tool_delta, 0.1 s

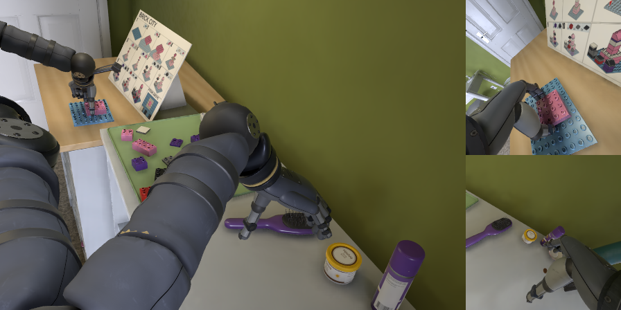R 113 442 461, 0 100 1, 96 0 28, 96, tips 15 -12 123, 21 106 124, 4 106 125, -13 107 122, -28 104 102. L -432 666 1230, 1 100 3, 42 2 -91, 57, tips 14 -10 124, 23 -82 125, 6 -82 125, -10 -43 56, -22 -41 51. Base. Camera 1492, 5 56 83, 100 -9 0

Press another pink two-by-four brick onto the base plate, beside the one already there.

R504502500500500500500 L499501515500499500486t505456488i498523496m500522495r500501500l500500500 B500500500
